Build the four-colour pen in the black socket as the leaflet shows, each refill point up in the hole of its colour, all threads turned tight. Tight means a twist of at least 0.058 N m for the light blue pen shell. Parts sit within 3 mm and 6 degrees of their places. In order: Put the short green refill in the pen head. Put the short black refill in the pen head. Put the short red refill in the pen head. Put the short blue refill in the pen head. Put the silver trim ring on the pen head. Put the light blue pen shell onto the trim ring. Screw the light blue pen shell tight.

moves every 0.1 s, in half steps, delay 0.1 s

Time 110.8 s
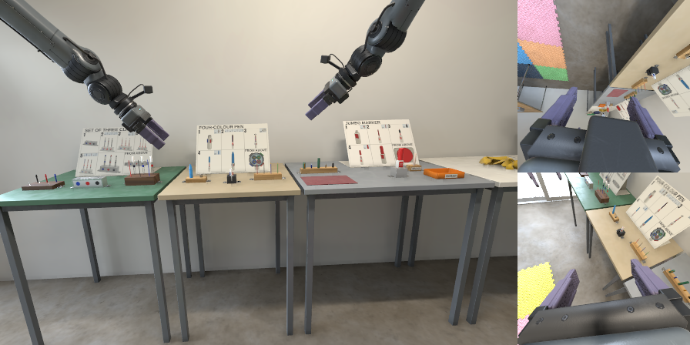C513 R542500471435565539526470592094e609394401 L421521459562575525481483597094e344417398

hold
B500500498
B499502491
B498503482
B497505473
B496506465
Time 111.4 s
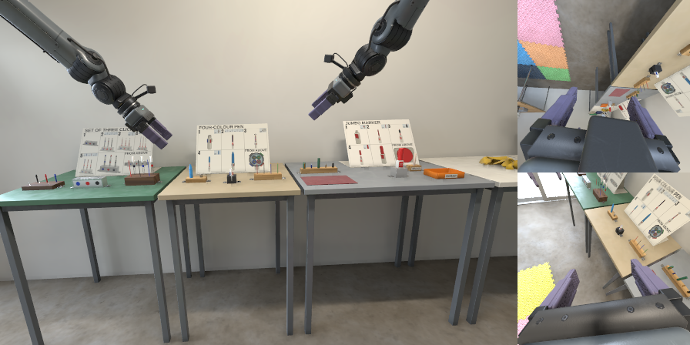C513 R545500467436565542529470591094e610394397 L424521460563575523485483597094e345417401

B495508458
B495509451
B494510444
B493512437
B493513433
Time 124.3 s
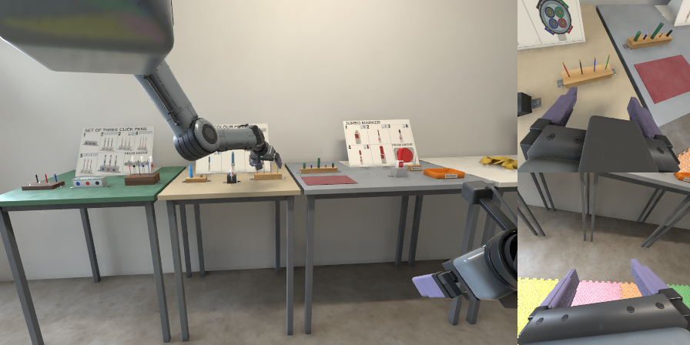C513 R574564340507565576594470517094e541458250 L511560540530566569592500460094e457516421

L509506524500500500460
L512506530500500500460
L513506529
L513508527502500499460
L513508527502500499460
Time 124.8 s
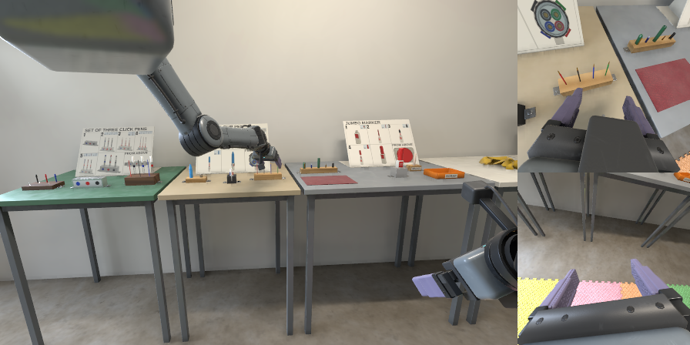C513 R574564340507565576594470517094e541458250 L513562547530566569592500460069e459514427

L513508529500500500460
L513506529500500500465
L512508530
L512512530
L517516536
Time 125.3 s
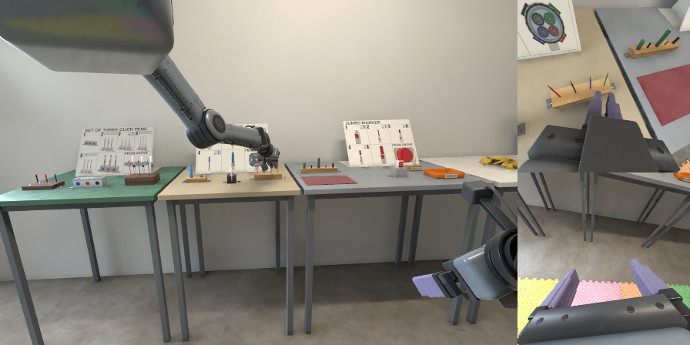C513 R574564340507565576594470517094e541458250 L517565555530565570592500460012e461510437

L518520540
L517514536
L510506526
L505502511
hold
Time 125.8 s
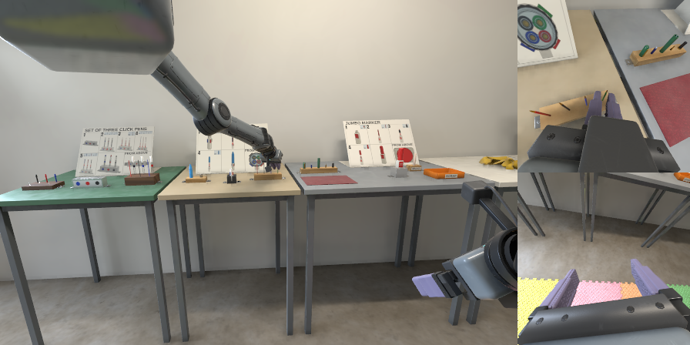C513 R574564341507565576594470517094e541458250 L521568564530565570592500461012e463502451

hold
hold
hold
hold
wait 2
L500500500500502500488
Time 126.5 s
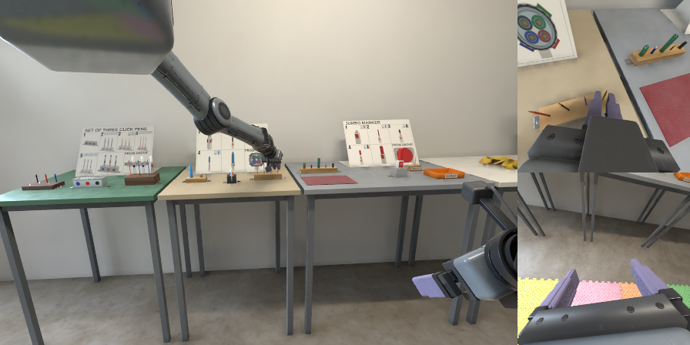C513 R574564340507565576594470517094e541458250 L521568564530565570592500460012e463502452

hold
L500500500
hold
hold
hold
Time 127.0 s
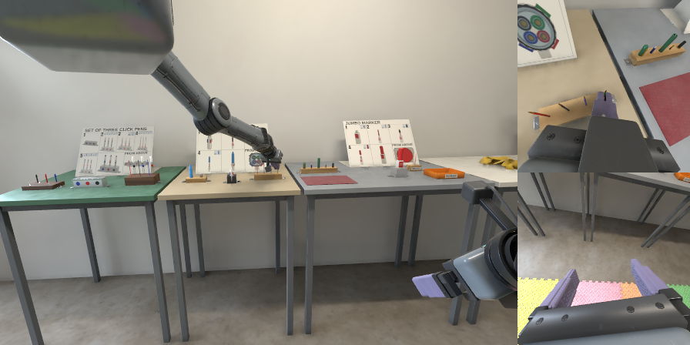C513 R574564340507565576594470517094e541458250 L521568564531565569591500460001e463502452

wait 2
L500486500
L500472500
L500458500
L498448496
L482444480
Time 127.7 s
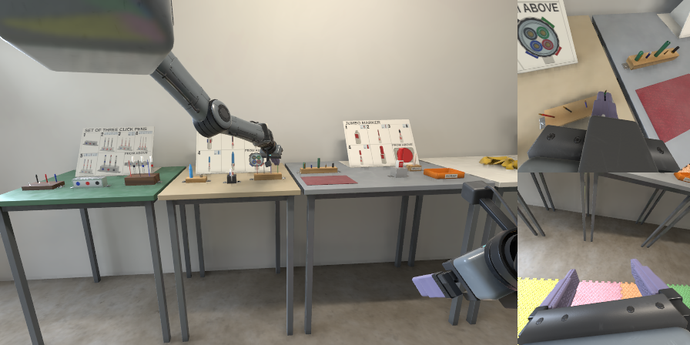C513 R574564340507565576594470517094e541458250 L521562564531565569591500459001e463503449

L462448460
L430466462e477540436
L408482476
L396492488500502500500
L391496493
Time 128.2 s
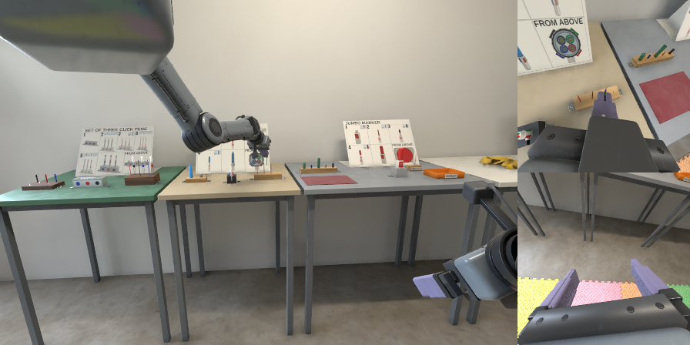C513 R574564340507565576594470517094e541458250 L504550556531565569591500459001e458512434

L393498492500502500500
L397498490
L400498493502502499500
L407498494e486508484
L429500493500502500500e495504489
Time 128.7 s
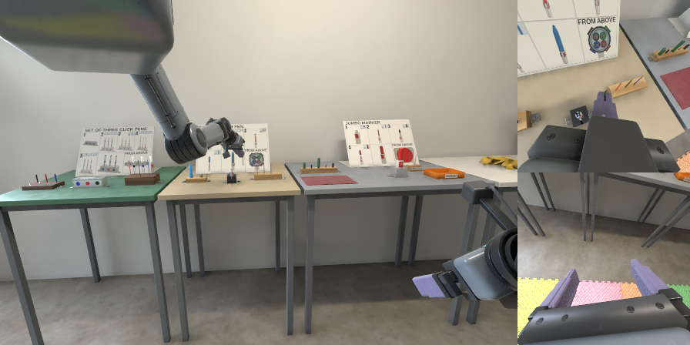C513 R574564340507565576594470517094e541458250 L475550554532565569591500458001e448519426

L455502494
L470504496
L477504497
hold
L497502499
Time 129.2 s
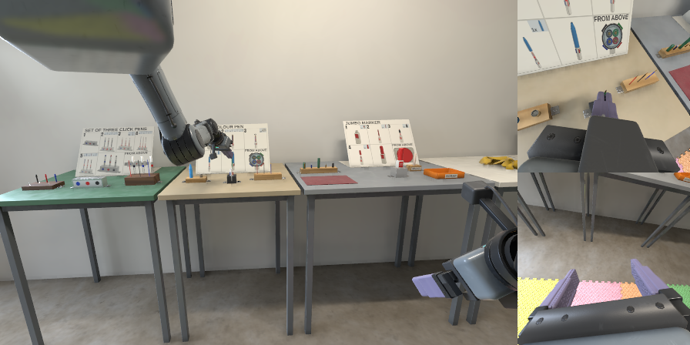C513 R574564340507565576594470517094e541458250 L464550552533565569590500457001e447520424

hold
hold
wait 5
L500502500
L499506498
L497508499
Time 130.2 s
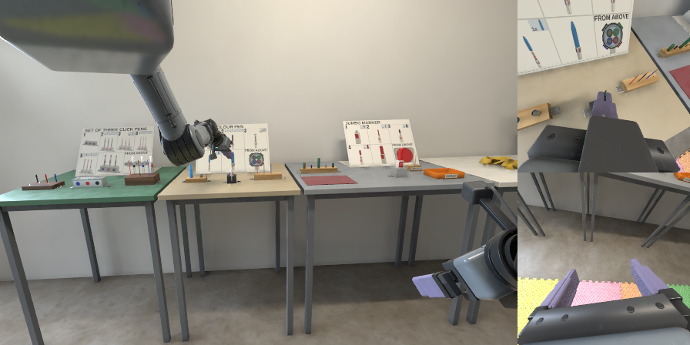C513 R574564340507565576594470517094e541458250 L464551552533565569590500457001e447520424

L500506500
L500506500
L500506500
L500506500
L500504500
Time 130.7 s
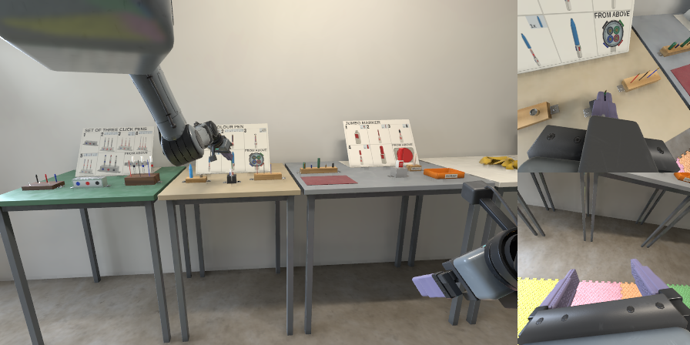C513 R574564340507565576594470517094e541458250 L464553552533565568590500457001e447520424

hold
hold
L500510500
L500520500
L500522500
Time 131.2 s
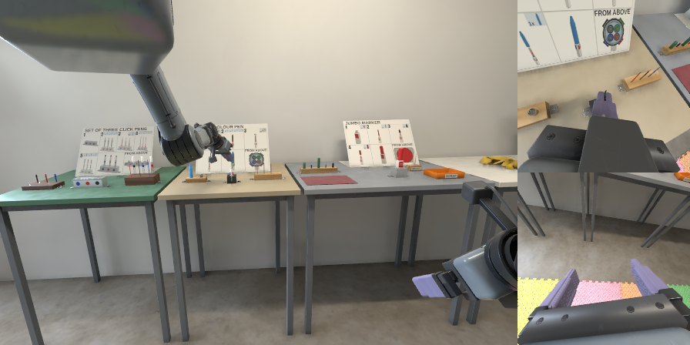C513 R574564340507565576594470517094e541458250 L464554552533565568590500457001e446520424

L500518500
L500512500
L500508500500500500511
L500504500
hold
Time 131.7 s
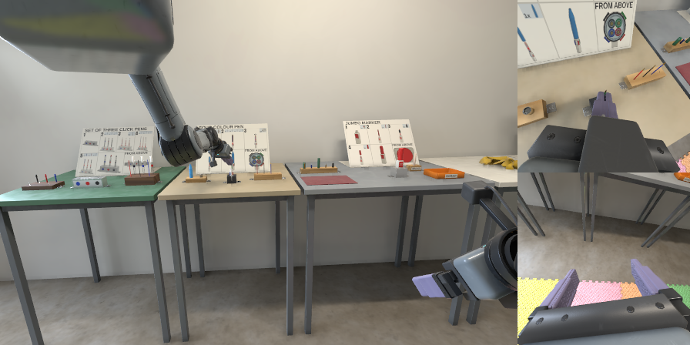C513 R574564340507565576594470517094e541458250 L464558552533565568590500457001e446520424

hold
hold
hold
hold
L500500500
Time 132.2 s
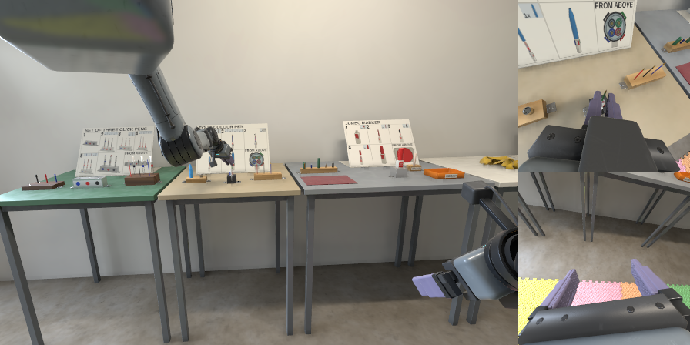C513 R574564340507565576594470517094e541458250 L464558552533565568590500457012e445520424

hold
hold
L493500485
L491500467
L515504451498498501500
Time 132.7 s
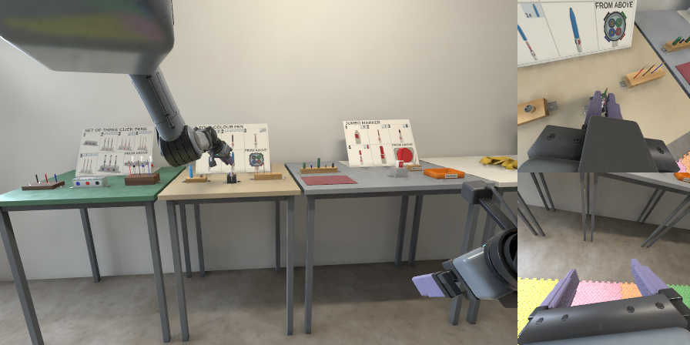C513 R574564341507565576594470517094e541458250 L463558550533565569590500457012e445520423

L545508449
L573512482498498501500e521494484
L588518519496498502500e527490525
L593518541e527486549
L593520543499498503500
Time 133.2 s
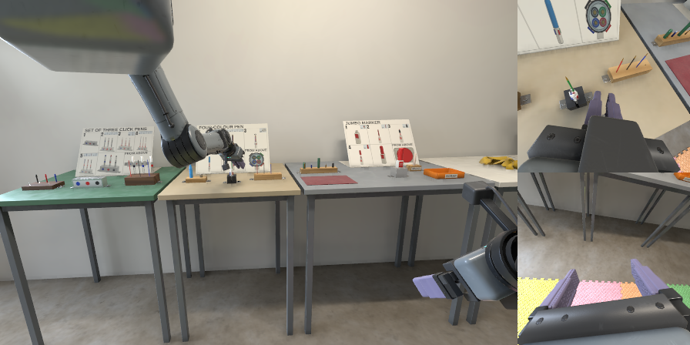C513 R574564340507565576594470517094e541458250 L480562546531567568591500458012e450520417

L590522542
L586522544498498501500
L563516546
L538512544
L518508536
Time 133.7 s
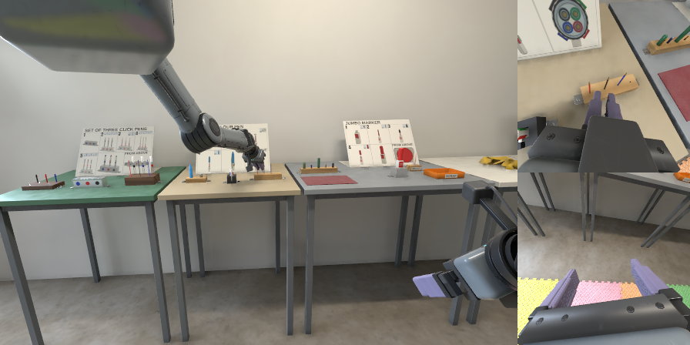C513 R574564340507565576594470517094e541458250 L500567557529568567592500460012e457513435

L512502525
L506500513
hold
hold
hold
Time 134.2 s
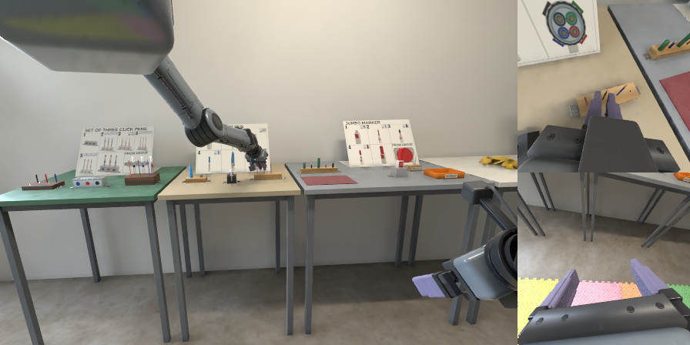C513 R574564340507565576594470517094e541458250 L503568563530568567591500460012e458509443

hold
hold
hold
L502500499
L502500499500500500488
L502500499
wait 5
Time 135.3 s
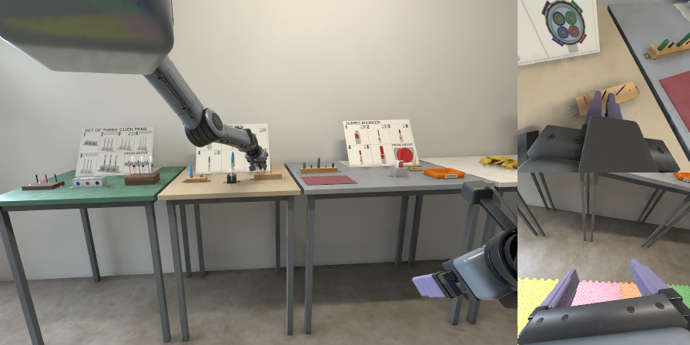C513 R574564340507565576594470517094e541458250 L503568563530568567591500460012e458509443

hold
hold
hold
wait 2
L500486500
L500470500
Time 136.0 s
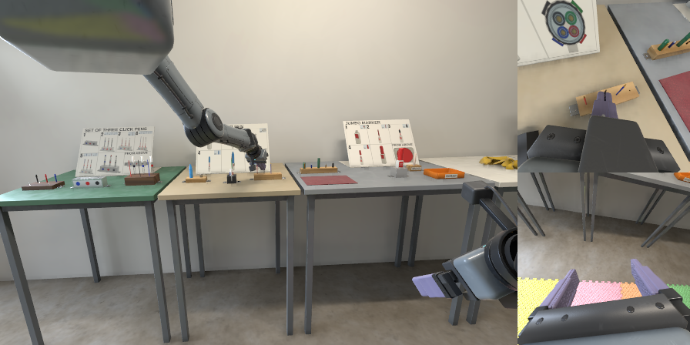C513 R574564340507565576594470517094e541458250 L503568563530568567591500460001e458509443

L500458500
L498448496
L485446476e505512463
L464450455500502500500e497522442
L440466446500512500500
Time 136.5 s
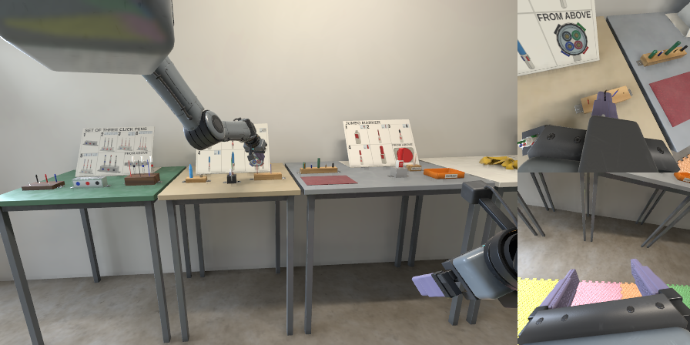C513 R574564341507565576594470517094e541458250 L501554559530568567591500459001e459511437

L420482451500520500500
L407492457500524500500
L407494459500526500500
L405496460500526500500
L405500466500526500500e534480517
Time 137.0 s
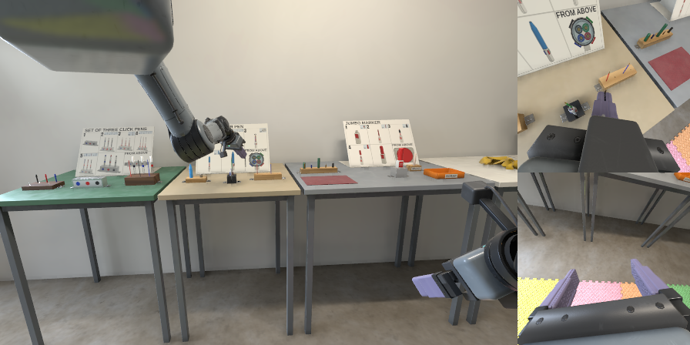C513 R574564340507565576594470517094e541458250 L478549546543568560581500442001e454517423

L414502495499524498500
L431502527499522498500
L458502539500516500500
L485502533500508500500
L506504522
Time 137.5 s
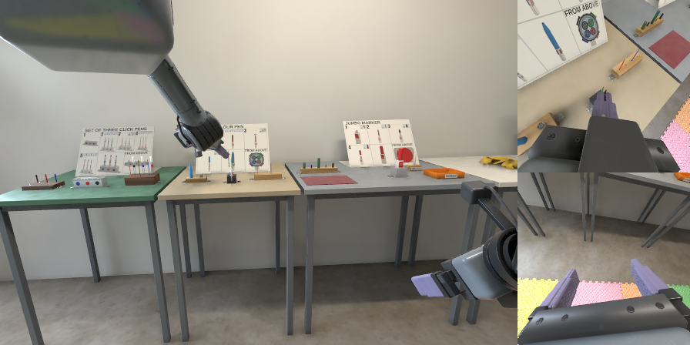C513 R574564341507564576594470517094e541458250 L460550549553567551569501428001e458511438

L514502516
L507500510500500500500
L502500504
hold
hold
hold
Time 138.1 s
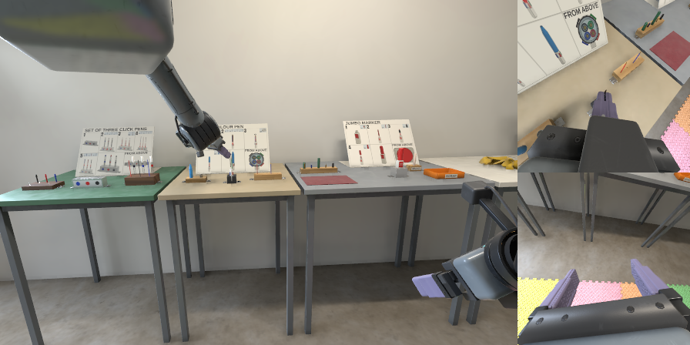C513 R574564340507565576594470517094e541458250 L462550552554567551569500427001e455511441

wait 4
L500502500
L500506500
L500508500
L500506500
L500506500
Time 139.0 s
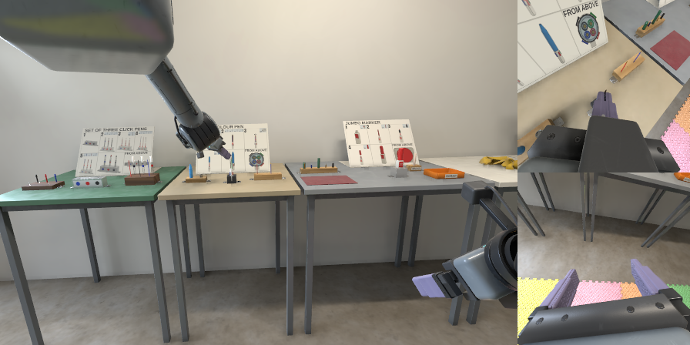C513 R574564340507565576594470517094e541458250 L462551552554567551569500427001e455512441

L500506500
L500506500
L500504500
L500502500
hold
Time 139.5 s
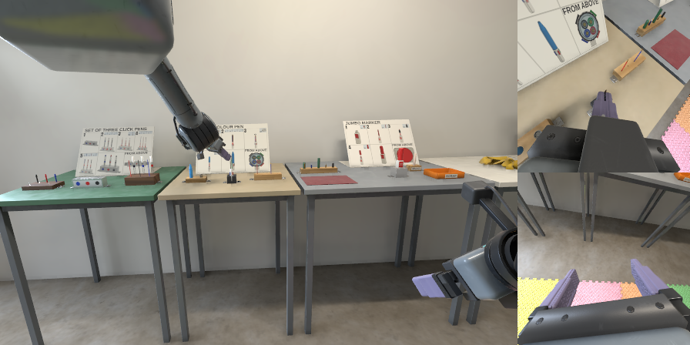C513 R574564340507565576594470517094e541458250 L462553552554567551569500427001e454512441

hold
L500510500
L500520500
L499522498
L500518500
L500512500
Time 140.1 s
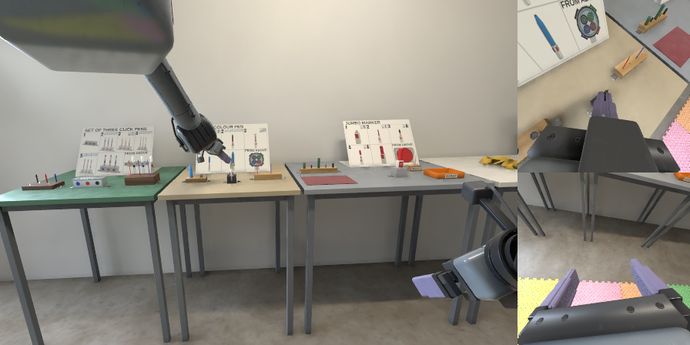C513 R574564340507565576594470517094e541458250 L462557552554567551569500427001e453513440

L500508500500500500511
hold
hold
hold
hold
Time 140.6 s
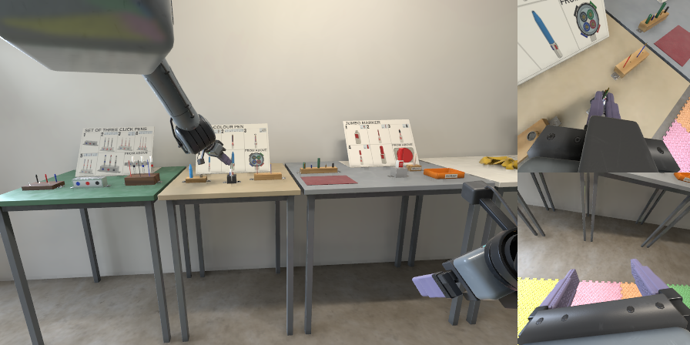C513 R574564340507565576594470517094e541458250 L462558552554567551569500427012e452514440

hold
hold
hold
hold
L491500489500496500500
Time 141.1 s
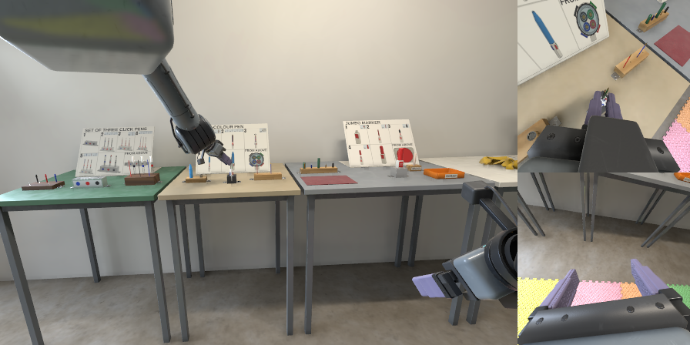C513 R574564340507565576594470517094e541458250 L462558552554567551569500427012e452514440

L484500474500492500500
L504504456498486501500
L532504450498480501500
L563508473498476501500
L580516507498474501500e501506455
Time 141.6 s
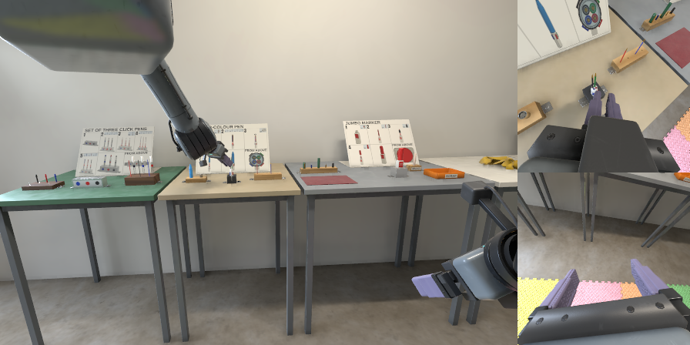C513 R574564340507565576594470517094e541458250 L465559543546568556578500437012e455516427

L585522531500474500500e505500491
L584524543501476502500e509494520
L579526547499476503500e517484543
L572524551499478503500e523476555
L553518548499486503500
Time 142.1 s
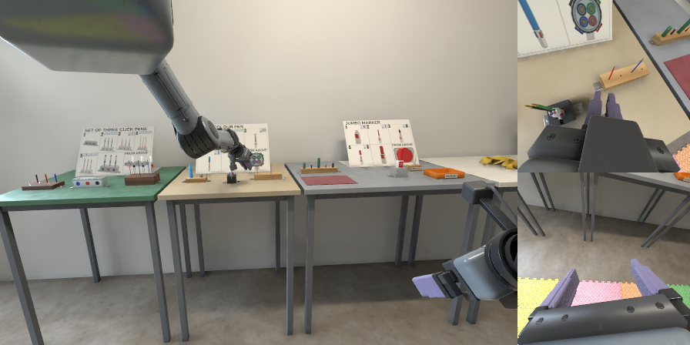C513 R574564340507565576594470517094e541458250 L488565552532569565590500456012e457515427

L531510543
L514506535
L509502524
L506500513
hold
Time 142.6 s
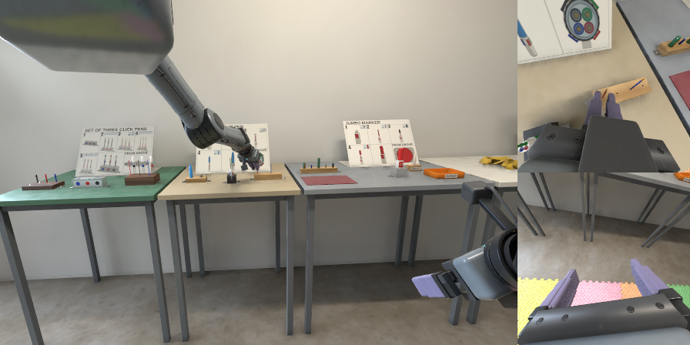C513 R574564340507565576594470517094e541458250 L494568562528570566592500460012e459510439

hold
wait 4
L500500500500500500488
hold
hold
hold
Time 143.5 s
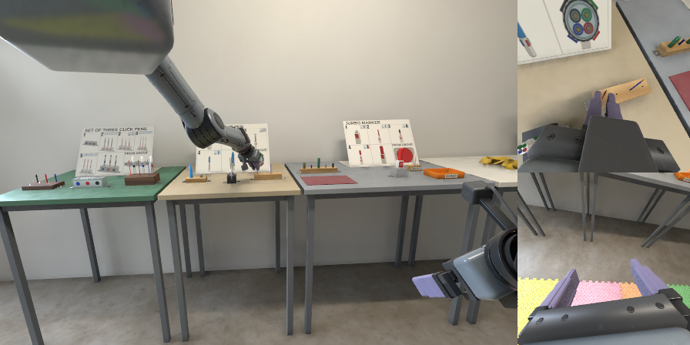C513 R574564340507565576594470517094e541458250 L494568562528570566592500460012e460510440

hold
hold
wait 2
Le494504501
L501500502e478512504
Le466516507
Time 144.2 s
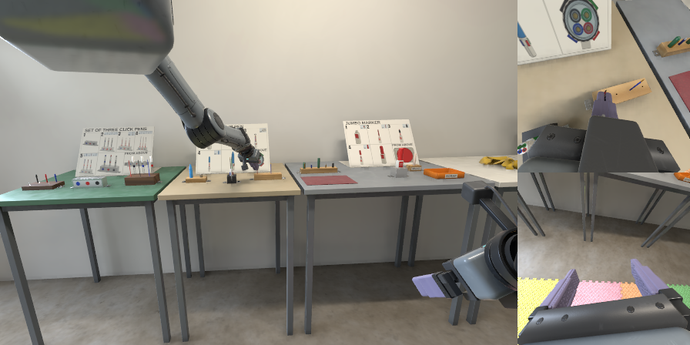C513 R574564340507565576594470517094e541458250 L495568562528570566592500460001e459510440

L500500500e461516507
L500496500e463514506
L500484500e473510504
L500470500
L502456499
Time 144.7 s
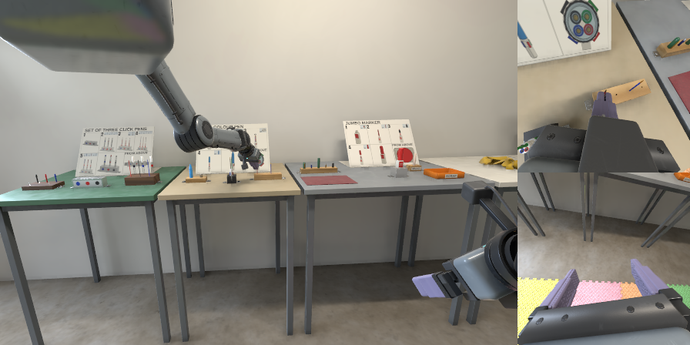C513 R574564340507565576594470517094e541458250 L494566562528570566592501460001e450514442

L497446493
L482444471
L463452449500496500500
L439470438500488500500
L421484437500478500500
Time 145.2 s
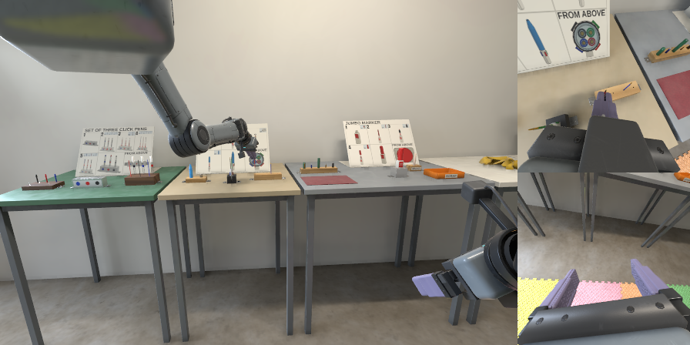C513 R574564341507565576594470517094e541458250 L490552556528570566592500461001e448517434

L413492441500474500500
L417496452500474500500
L425500481500476500500
L442502509500480500500
L466502527501486502500
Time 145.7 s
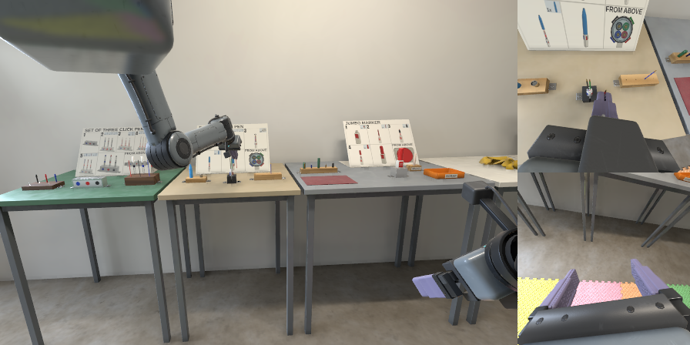C513 R574564340507565576594470517094e541458250 L469550543513570571598500482001e439523419

L487502530
L498502525500498500500
L502502519
L501502511
hold
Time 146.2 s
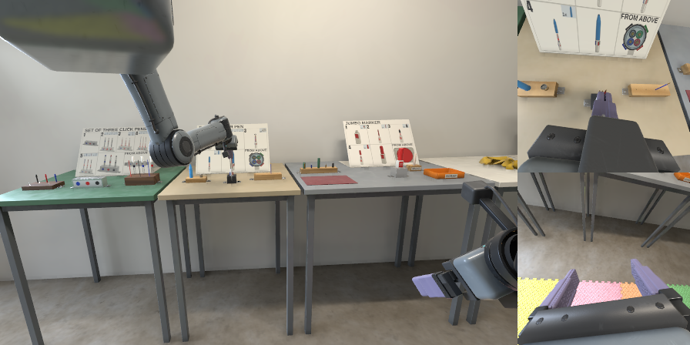C513 R574564340507565576594470517094e541458250 L465550549508569571599500488001e439522424

hold
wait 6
L498502501
L498506501
L498508501
L498506501
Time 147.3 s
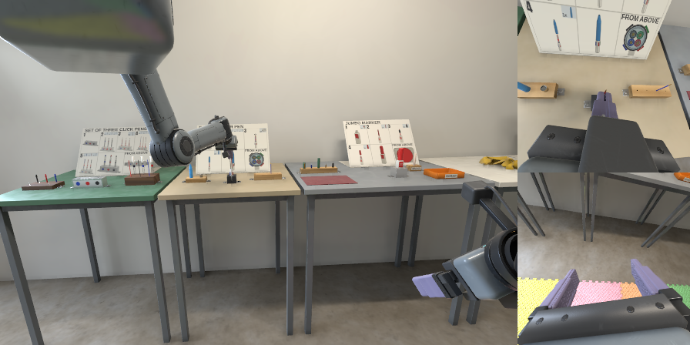C513 R574564340507565576594470517094e541458250 L464551550508569572599500488001e439522425

L500506500
L500506500
L499506498
L499504498
L500502500
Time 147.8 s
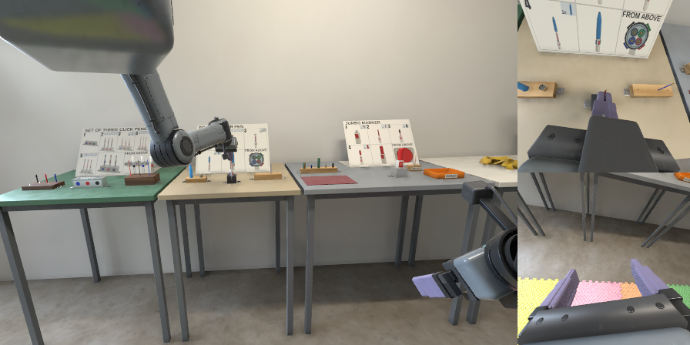C513 R574564340507565576594470517094e541458250 L464552550508569572599500488001e439522424

hold
hold
hold
L500510500
L500518500
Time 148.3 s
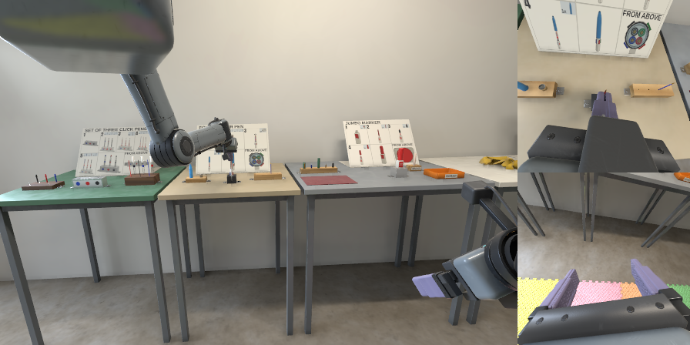C513 R574564340507565576594470517094e541458250 L464553550508569572599500488001e439522424

L500522500
L500520500
L500514500
L500508500500500500511
L499504498
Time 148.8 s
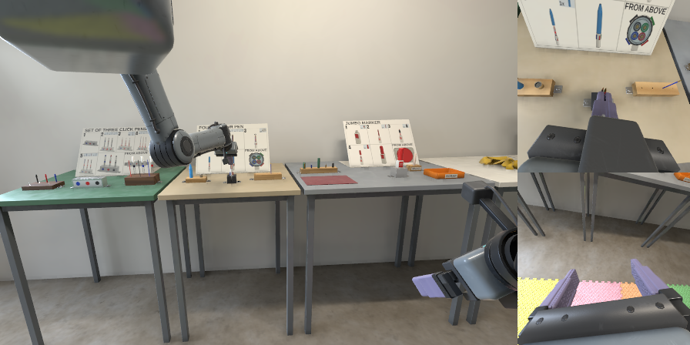C513 R574564340507565576594470517094e541458250 L464558550508569572599500488001e439522424

hold
L500500500
hold
hold
hold
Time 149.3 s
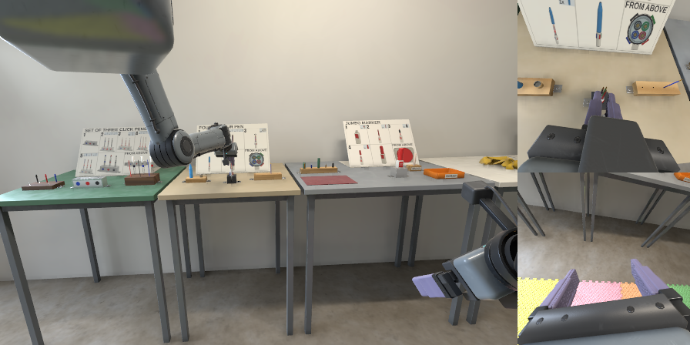C513 R574564340507565576594470517094e541458250 L464558550508569572599500488012e439522424

hold
L498500486500502500500
L499500470500506500500
L518504457502512499500
L542506457504518498500e504502456
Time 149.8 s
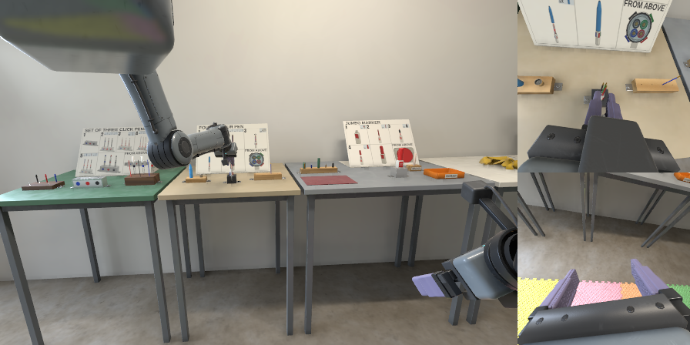C513 R574564341507565576594470517094e541458250 L464558547510569571599500486012e438523420

L567512483502518499500e517496488
L584514516502516499500e525492526
L592514537504514500500
L592516537502512499500
L592518533502512499500
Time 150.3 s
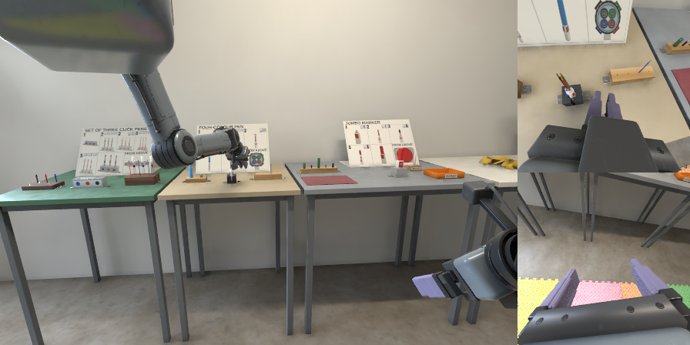C513 R574564341507565576594470517094e541458250 L483561545521567571596500471012e443521421

L592516533502512499500
L585516536502512499500
L577516539502512499500
L554514541
L531510539
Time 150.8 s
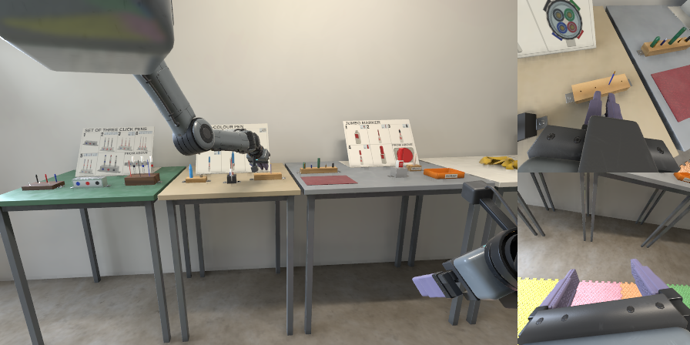C513 R574564340507565576594470517094e541458250 L507566556529566569592500461012e452514437

L516506530
L509502520
L503500512
hold
hold
